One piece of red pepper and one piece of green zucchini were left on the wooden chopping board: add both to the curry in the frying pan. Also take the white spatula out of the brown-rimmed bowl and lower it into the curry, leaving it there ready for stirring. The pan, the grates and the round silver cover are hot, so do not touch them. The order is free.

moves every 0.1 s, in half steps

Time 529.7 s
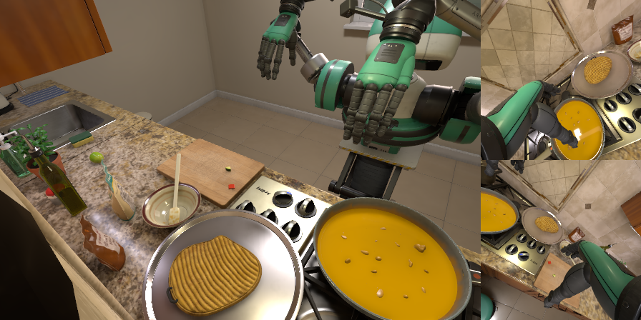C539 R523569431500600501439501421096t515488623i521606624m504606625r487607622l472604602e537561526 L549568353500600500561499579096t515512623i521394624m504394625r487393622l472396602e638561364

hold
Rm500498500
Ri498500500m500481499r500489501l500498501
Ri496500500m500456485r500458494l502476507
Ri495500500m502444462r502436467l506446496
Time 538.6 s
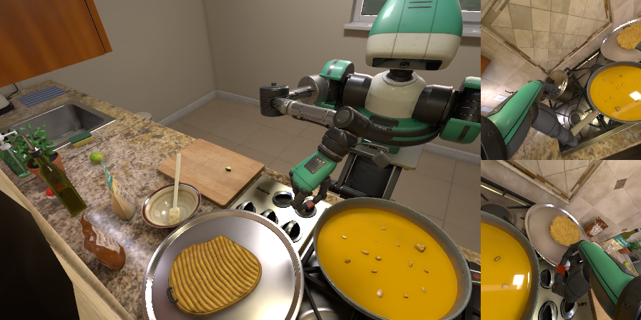C539 R532627350500600501412500453010t518530607i518563608m506545563r490543556l478542551e517596440 L617568316500600500561499579096t515512623i521394624m504394625r487393622l472396602e689579354

R583500415498486500500
R583506415498488500500
R577522419498490500500
R569542427
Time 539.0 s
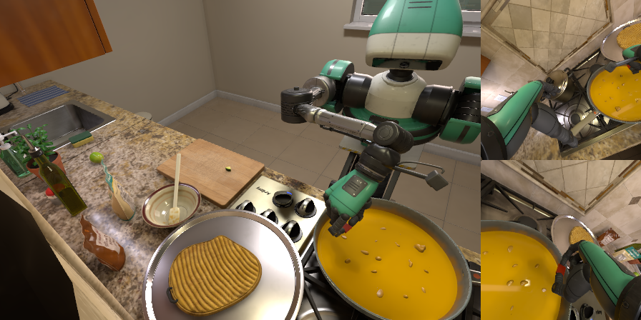C539 R548630334500600501415501447010t518530607i518563608m506545563r490543556l478542551e532595425 L617568316500600500561499579096t515512623i521394624m504394625r487393622l472396602e689579354

R554558444e559512462
R536564461
R519556477
R510544488
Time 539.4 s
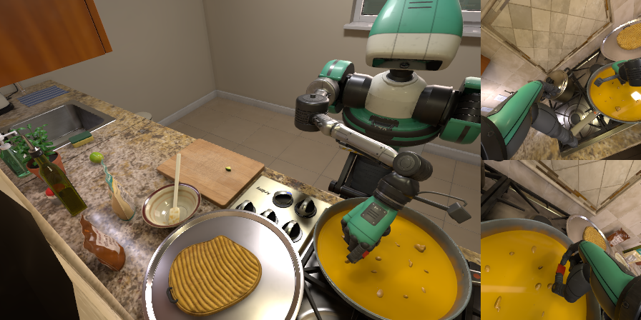C539 R555641326500600501415500447010t518530607i518563608m506545563r490543556l478542551e542598419 L617569316500600500561499579096t515512623i521394624m504394625r487393622l472396602e689579354

R504526494
hold
hold
hold
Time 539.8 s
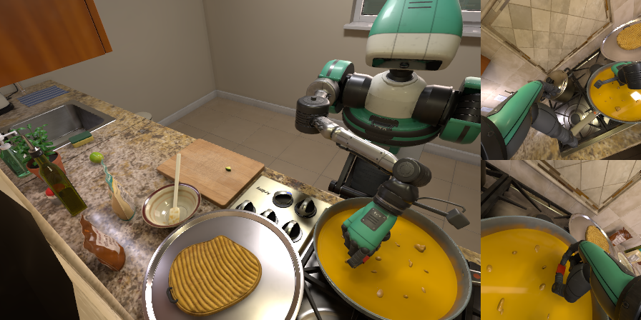C539 R555644326500600500415500447010t518530607i518563608m506545563r490543556l478542551e543600418 L617568316500600500561499579096t515512623i521394624m504394625r487393622l472396602e689579354

R500498500t500502499i501495498
Rt500501499i500498499
R500496500t500499500i500501500
R500492502t500498500i500502500
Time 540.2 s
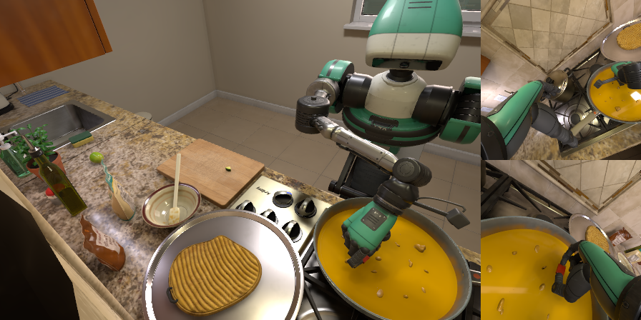C539 R555643326500600500415500447010t518529607i518563608m506545563r490543556l478542551e543600418 L617568316500600500561499579096t515512623i521394624m504394625r487393622l472396602e689579354

R500482504t500497500i500503500
R496468508t499494500i499507500m500499504r500498504l500499503
R487446519t499496500m500500506
R473432535i499504500m500500506r500498507l501498506
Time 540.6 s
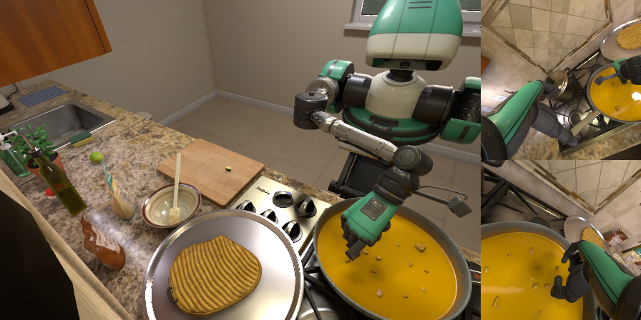C539 R554635328500600500415500447018t517524607i518570608m506544567r490541559l478541553e541597419 L617569316500600501561499579096t515512623i521394624m504394625r487393622l472396602e689579354

R454440560500502500500m500500506r500500504l501499503
R439460578500504500500m500499505r500500504l500500502
R429482591500506498500m500499504r500500502l500500502
R428494595500508498500r500500502
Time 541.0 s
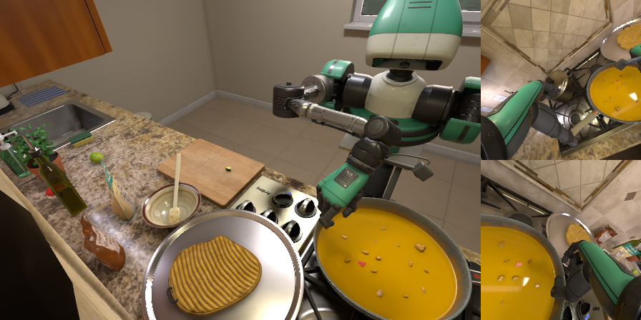C539 R542628343500600499414500449018t517524607i517570608m506544573r490541564l478540557e527593430 L617568316500600501561499579096t515512623i521394624m504394625r487393622l472396602e689579354

R426502595502508500500m500500501r500500502
R428502595502510500500l500500502
R428504595502510500500r500499501
R428506595502510500500r500499501
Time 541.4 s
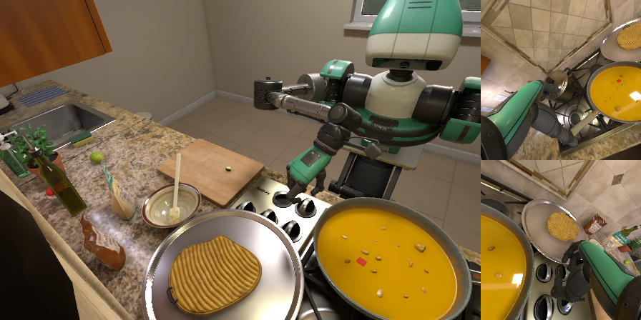C539 R527629362500600499411499455018t517524607i517570608m506544574r490541566l478540559e513594448 L617568316500600501561499579096t515512623i521394624m504394625r487393622l472396602e689579354

R428510595502512500500l501499501
R428512595502512498500
R428516595502512498500
R428516595502512500500
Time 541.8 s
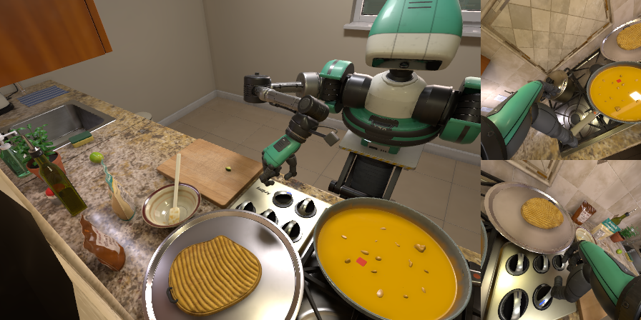C539 R513631381500600499408500462018t517524607i517570608m506544574r490540566l479539560e504597467 L617568316500600501561499579096t515512623i521394624m504394625r487393622l472396602e689579354

R430520595502512500500
R430520593502512500500
R430520593502512500500
R430520593500510500500
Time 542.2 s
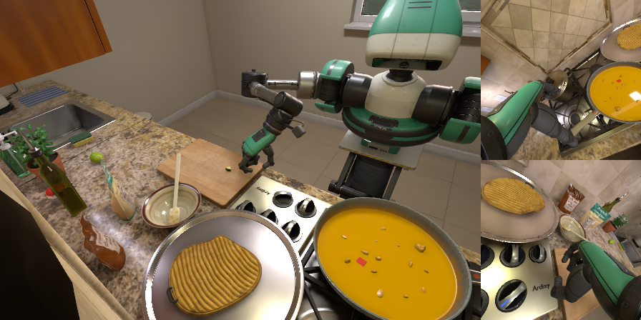C539 R499635400500600500405500470018t517524607i517570608m506544574r490540566l479539560e502601487 L617568316500600501561499579096t515512623i521394624m504394625r487393622l472396602e689579354

R430522593500510500500
R430522593502508500500
R430520593502508500500
R429522591500506500500
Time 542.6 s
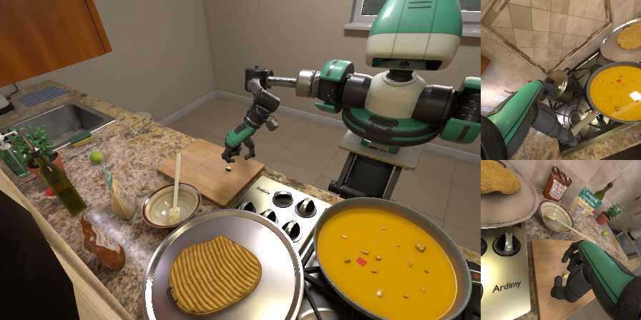C539 R484640418500600500403500475018t517524607i517570608m506544574r490540566l479539560e506604507 L617568316500600501561499579096t515512623i521394624m504394625r487393622l472396602e689579354

R433526587500504500500
R441534578
R458544558
R473550535
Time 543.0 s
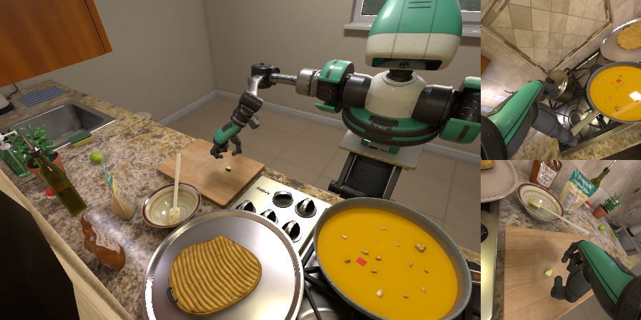C539 R474647432500600500403500476018t517524607i517570608m506544574r490540566l479539560e513607522 L617568317500600500561499579096t515512623i521394624m504394625r487393622l472396602e689579354

R489544514
R496532504
R500518500
hold
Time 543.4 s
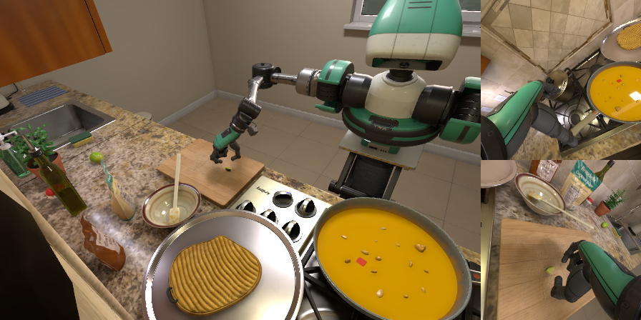C539 R473653433500600500403500476018t517524607i517570608m506544574r490540566l479539560e514607524 L617568316500600500561499579096t515512623i521394624m504394625r487393622l472396602e689579354

hold
hold
hold
hold
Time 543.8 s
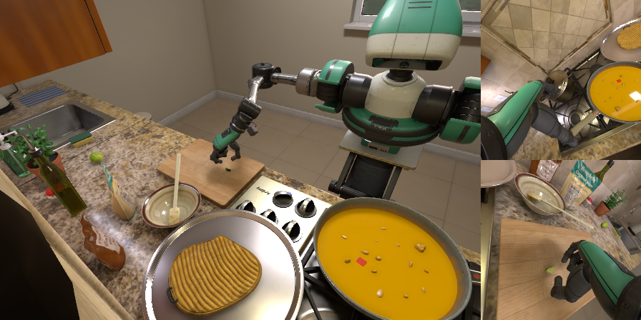C539 R473653433500600500403500476018t517524607i517570608m506544574r490540566l479539560e514607524 L617568316500600500561499579096t515512623i521394624m504394625r487393622l472396602e689579354

hold
R500498500
hold
hold
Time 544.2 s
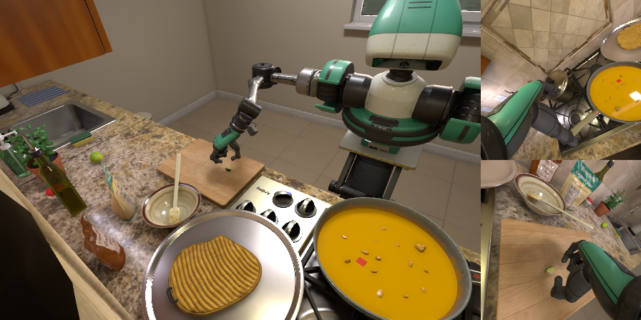C539 R473653433500600500403500476018t517524607i517570608m506544574r490540566l479539560e514607524 L617568316500600500561499579096t515512623i521394624m504394625r487393622l472396602e689579354

hold
R500514494
R498530490500498500500
R498538492
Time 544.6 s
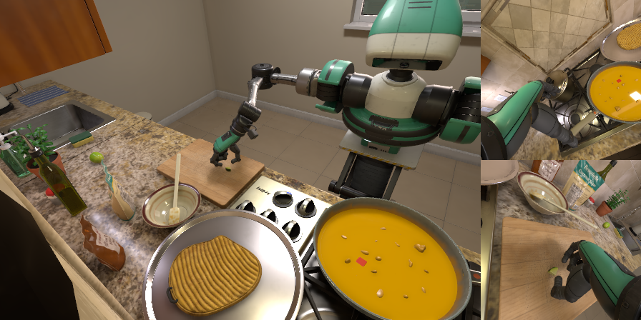C539 R473657432500600500403500475018t517524607i517570608m506544574r490540566l479539560e513608523 L617568316500600500561499579096t515512623i521394624m504394625r487393622l472396602e689579354

R498536496
R500528498
R500520500
hold
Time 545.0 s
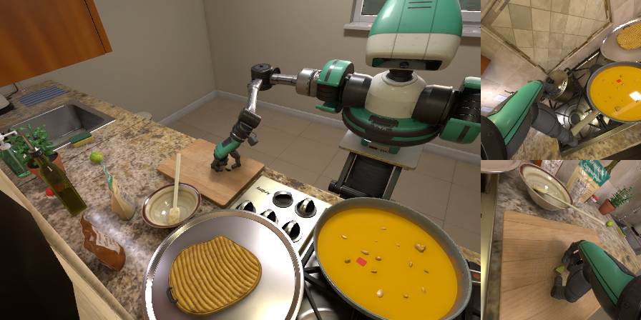C539 R473662432500600500403500475018t517524607i517570608m506544574r490540566l479539560e513608523 L617568316500600500561499579096t515512623i521394624m504394625r487393622l472396602e689579354

hold
Ri499500500
R500502500
hold
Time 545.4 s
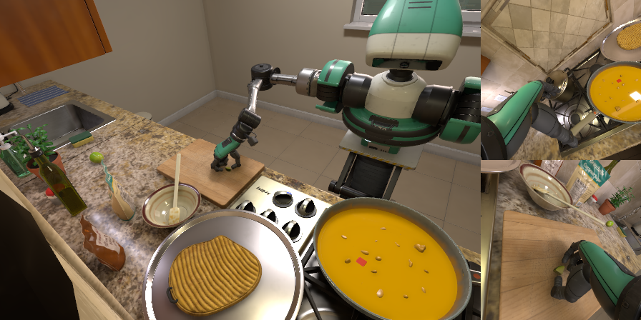C539 R473662432500600500403500475018t517524607i517570607m506544574r490540566l479539560e513608523 L617568316500600500561499579096t515512623i521394624m504394625r487393622l472396602e689579354

Rt501506499i501495500
Rt500511500i501489501
Rt500512500i501489501
Rt500508500i500495500
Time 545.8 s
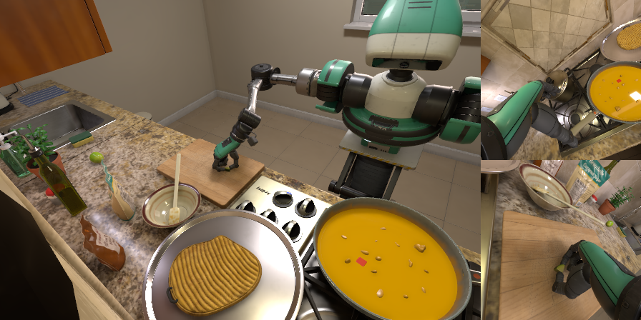C539 R472662432500600500403500475006t517532607i518562608m506544574r490540566l479539560e513608523 L617568316500600500561499579096t515512623i521394624m504394625r487393622l472396602e689579354

Rt500499500i500500499
Rt501496498i501497498m500500499r500500499l500500499
Rt500498497i501494497m500500497r500500497l500500497
Rt500501498l501500497
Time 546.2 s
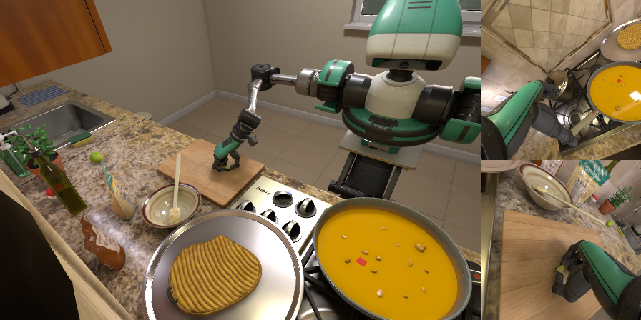C539 R472662432500600500403500475007t517529605i518560607m506544572r490540564l479539558e513608523 L617568316500600500561499579096t515512623i521394624m504394625r487393622l472396602e689579354

Rt500504498i500494498m500500497r500500497
Rt501505499i501495499m500500497r500500497l501501497
Ri501494498m500500497
Rt500504498m500500497r500500497
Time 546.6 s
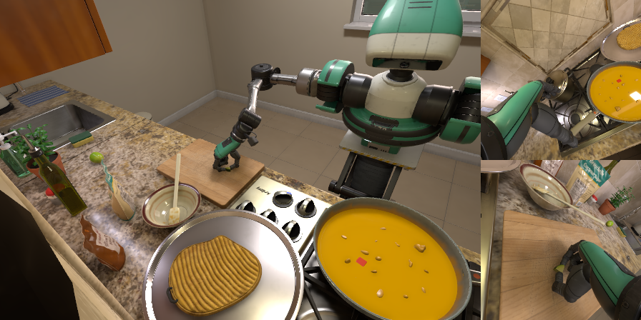C539 R473662432500600500403500475006t518531606i518560608m506544568r490540561l479540555e513608523 L617568316500600500561499579096t515512623i521394624m504394625r487393622l472396602e689579354

Rm500500497r500500497l500500498
R500500500
R500494500t499503498m500500497r500501497l500500498
R500486500
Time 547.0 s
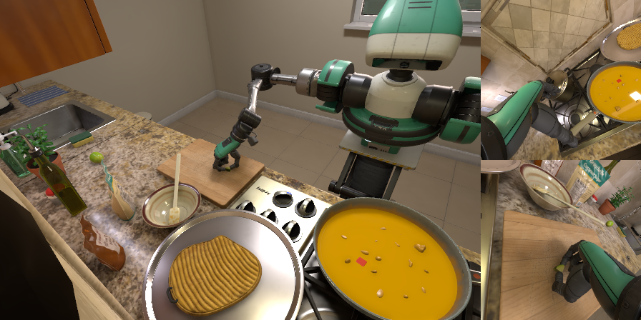C539 R473661432500600500403500475006t518532606i518561608m506544565r491540558l479540553e513608523 L617568316500600500561499579096t515512623i521394624m504394625r487393622l472396602e689579354

R500470500
R504458496i501493497m500501498r499501499l500501499
R521444481500498500500
R541436464500496500500
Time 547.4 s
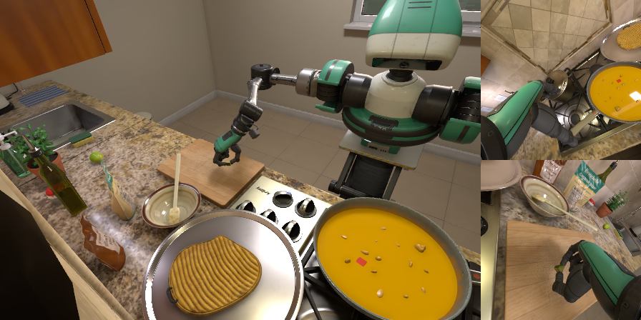C539 R475652429500600500403500474006t518532606i518560608m506545563r490541557l478541552e512607522 L617568316500600500561499579096t515512623i521394624m504394625r487393622l472396602e689579354

R562440446500494500500r500502499l500501499
R573452433500494500500
R581462425500492500500e467486427
R583468423502492500500e469484421
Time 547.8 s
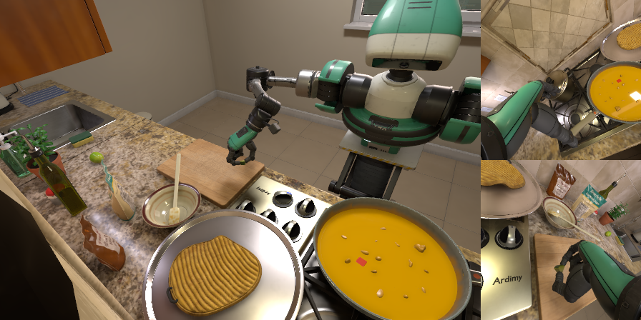C539 R490643416500600500405500470006t518532606i518560608m506545563r490543556l478542551e507606511 L617569316500600500561499579096t515512623i521394624m504394625r487393622l472396602e689579354

R583468423502492500500e473480413
R585470423500490498500
R583468425500490500500
R585470425500490500500
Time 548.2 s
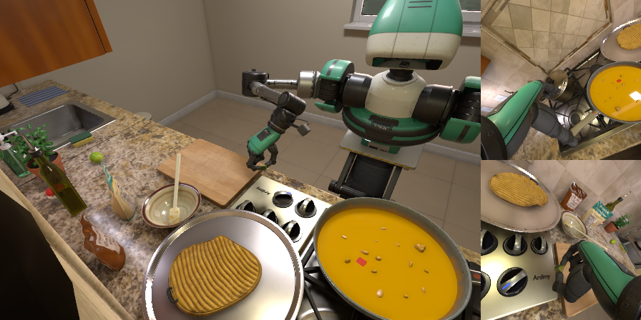C539 R506637401500600500407500464006t518532606i518560608m506545563r490543556l478542551e502602493 L617568316500600500561499579096t515512623i521394624m504394625r487393622l472396602e689579354

R585470425500490500500
R583470425500488498500
R583472425500488498500e514474399
R585476423500490500500e520472401
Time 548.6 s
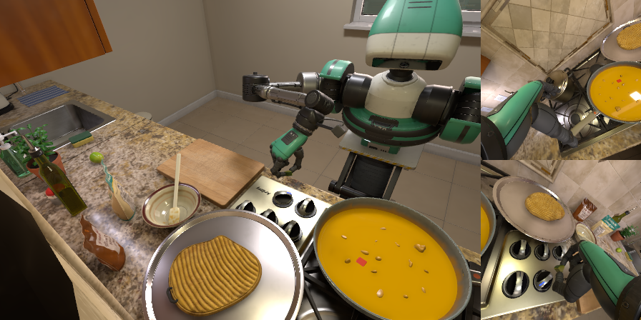C539 R521632387500600500409500458006t518532606i518560608m506545563r490543556l478542551e503598472 L617568316500600500561499579096t515512623i521394624m504394625r487393622l472396602e689579354

R587482423500490500500e530460405
R587484423498490500500e539454410
R587488423498490500500e547446416
R587492423498490500500e553462414
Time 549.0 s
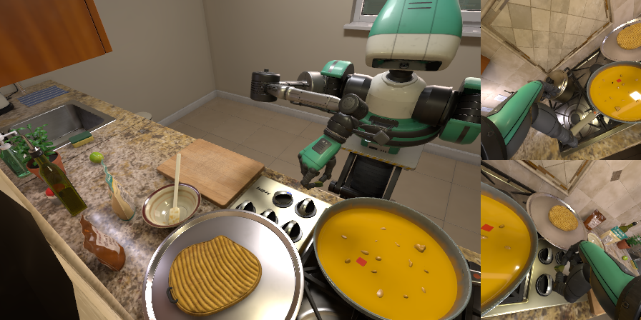C539 R541629370500600501413500451006t518532606i518560608m506545563r490543556l478542551e511590453 L617569316500600500561499579096t515512623i521394624m504394625r487393622l472396602e689579354

R585490421498492500500
R585500425500492500500
R585508425
R583516425498496500500
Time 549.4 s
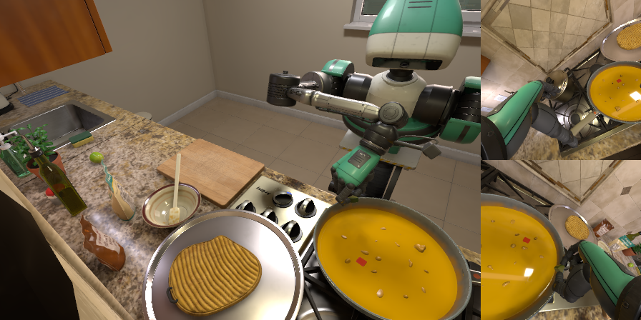C539 R558629354500600501415500447006t518532606i518560608m506545563r490543556l478542551e524586436 L617569316500600500561499579096t515512623i521394624m504394625r487393622l472396602e689579354

R575534433
R562550444
R542558460
R527558473
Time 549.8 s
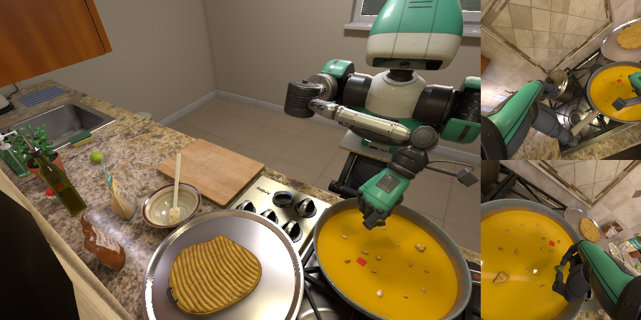C539 R569639344500600501415500447006t518532606i518560608m506545563r490543556l478542551e536590424 L617569316500600500561499579096t515512623i521394624m504394625r487393622l472396602e689579354

R513546485t499502498i502492496
R508534492
R504516498
R502506500
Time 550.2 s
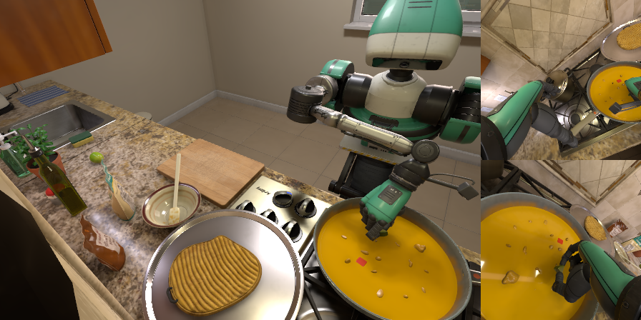C539 R571645342500600500415500447006t518532606i519560608m506545563r490543556l478542551e538593422 L617568316500600500561499579096t515512623i521394624m504394625r487393622l472396602e689579354

hold
hold
hold
hold
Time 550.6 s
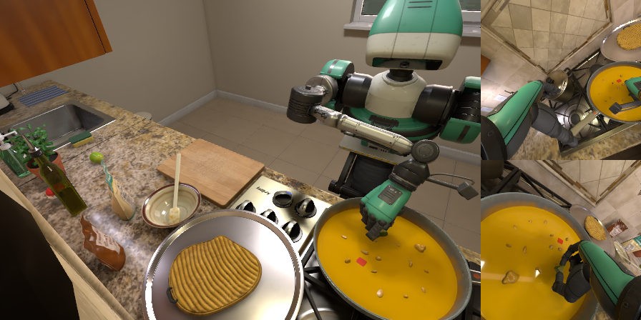C539 R571645342500600500415500447006t518532606i519560608m506545563r490543556l478542551e538593422 L617568316500600500561499579096t515512623i521394624m504394625r487393622l472396602e689579354

hold
R500500502
hold
hold
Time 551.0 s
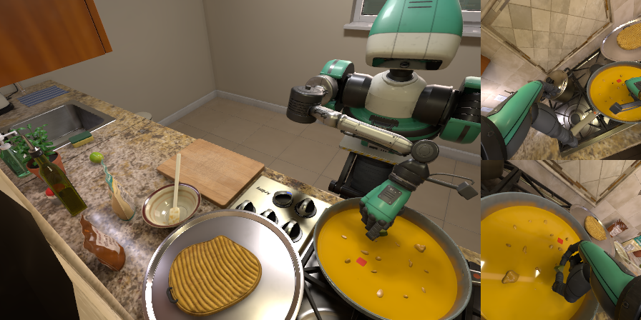C539 R571645343500600500415500447006t518532606i519560608m506545563r490543556l478542551e537593422 L617568316500600500561499579096t515512623i521394624m504394625r487393622l472396602e689579354

hold
R500498500t499501499i500496498
R500496500t500500501i500499500
Rt500499500i500501500
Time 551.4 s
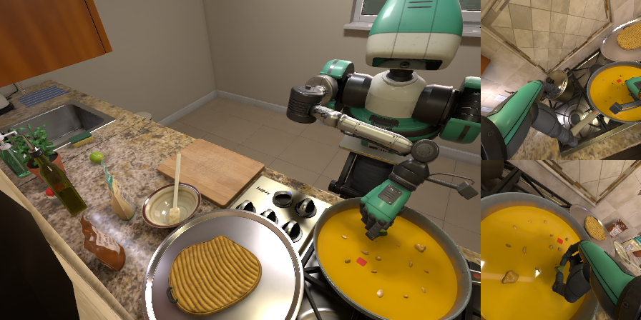C539 R571644343500600500415500447007t517531607i519560609m506545563r490543556l478542551e537593422 L617568316500600500561499579096t515512623i521394624m504394625r487393622l472396602e689579354

R500494500t500498500i500502500
R498482502t500497500i500503500
R494466504t500497500i500503500
R484444511t499494501i499507500m500499504r500499504l500499503
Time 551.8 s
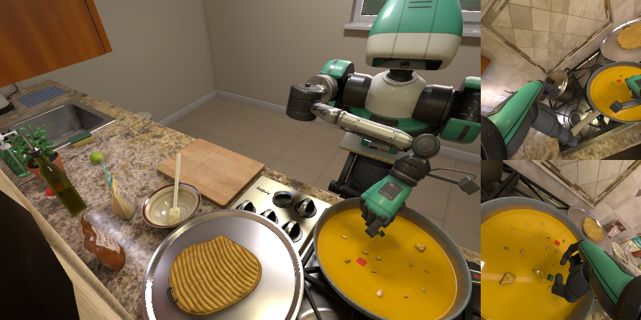C539 R570640343500600500415500447012t518528607i519564609m506545563r490543556l478542551e537591423 L617569316500600500561499579096t515512623i521394624m504394625r487393622l472396602e689579354

R471430521t500496499i499506499m500498507
R443434534500502502500m500498508r500498507l501498506
R420450547498504504500t500500499i499501499m500500506
R404474556496506506500m500501505r500500503l500500503
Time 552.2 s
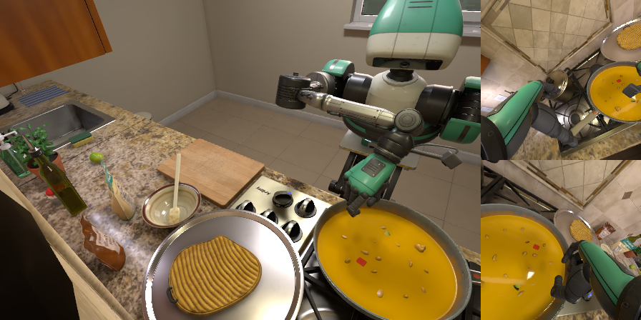C539 R558628350498600499415497448017t517525606i517569608m506543571r490541563l479539557e530586430 L617568316500600501561499579096t515512623i521394624m504394625r487393622l472396602e689579354

R402490560496508508500r500500502l500500502
R402498562496512510500r500500502l500500502
R402498560494514512500m500500501
R402500560495514514500
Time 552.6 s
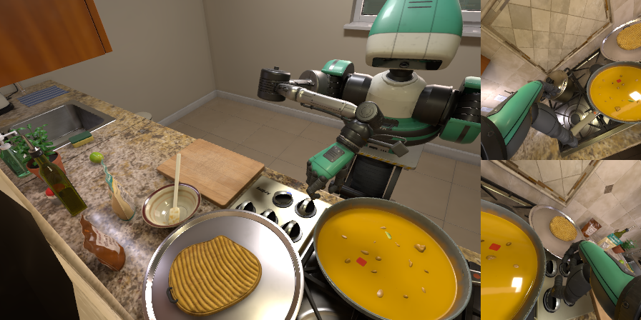C539 R538628362490599495411489455017t517525606i517569607m506544574r490541565l478539559e517585445 L617568316500600501561499579096t515512623i521394624m504394625r487393622l472396602e689579354

R402502562495514516500r500499501
R402502562495516516500
R400500560493516516500
R400500560493516516500
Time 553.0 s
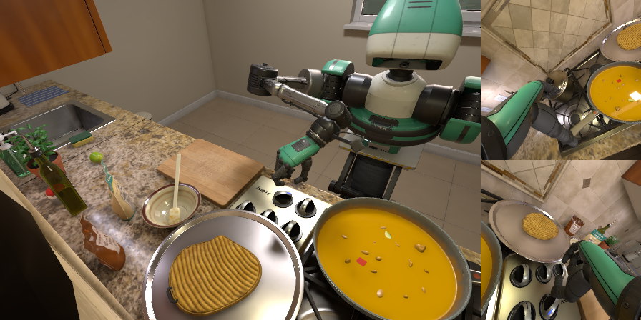C539 R518628374479597491409477465017t517525606i517569607m506543574r490540566l478539559e509586460 L617568316500600501561499579096t515512623i521394624m504394625r487393622l472396602e689579354

R402502560493516516500
R402504560493518516500
R402502560493518518500
R402502560493518518500
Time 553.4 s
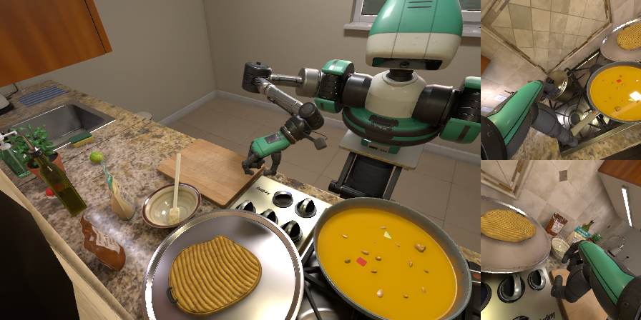C539 R500628384468594490409467476017t517525606i517569607m506543574r490540566l478539559e505590475 L617568316500600501561499579096t515512623i521394624m504394625r487393622l472396602e689579354

R402502560493516516500
R402504560493516516500
R402504560493516516500
R402504560495514516500
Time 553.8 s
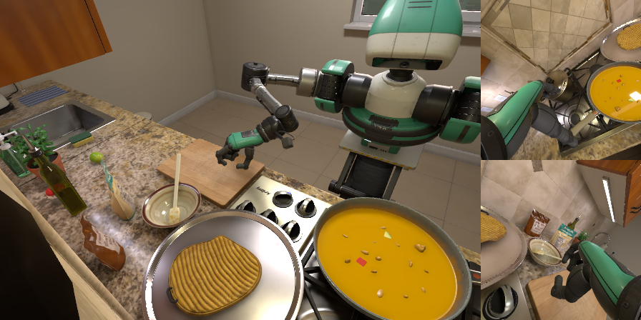C539 R480629396457590489411456488017t517525606i517569607m506543574r490540566l478539559e503594488 L617568316500600500561499579096t515512623i521394624m504394625r487393622l472396602e689579354

R402502560495514514500
R402502560494514512500
R402502560492512512500
R402502560494510510500
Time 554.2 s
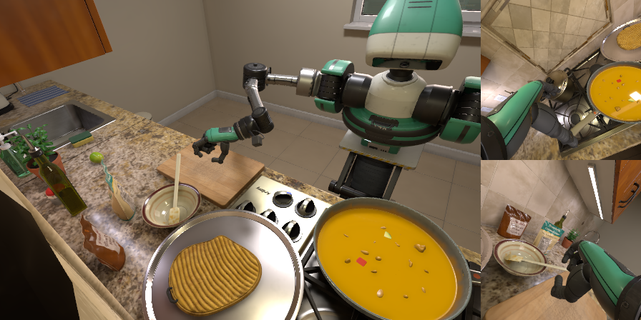C539 R457629409447584490415447499017t517525606i517569607m506543574r490540566l478539559e504599500 L617568316500600500561499579096t515512623i521394624m504394625r487393622l472396602e689579354

R402502560496508508500
R406504558498504506500
R412506553
R428514543
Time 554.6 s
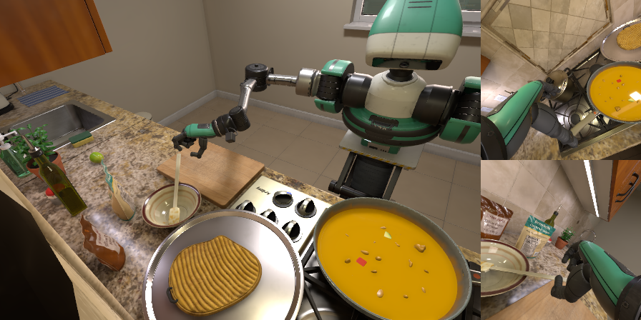C539 R438631421445583490417445502017t517525606i517569607m506543574r490540566l478539559e506602508 L617568316500600500561499579096t515512623i521394624m504394625r487393622l472396602e689579354

R445522532
R471528517
R488526508
R498516502
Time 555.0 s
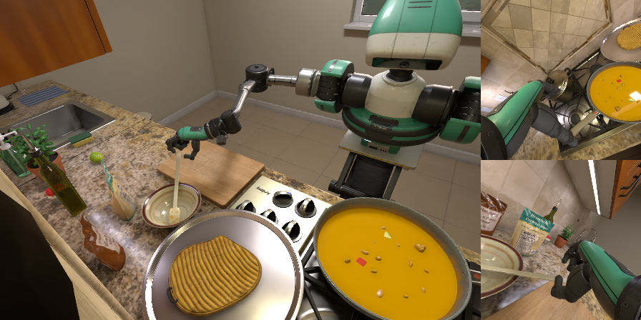C539 R433636424445583490417444502017t517525606i517569607m506543574r490540566l478539559e507604510 L617568316500600500561499579096t515512623i521394624m504394625r487393622l472396602e689579354

R500506500
hold
hold
hold
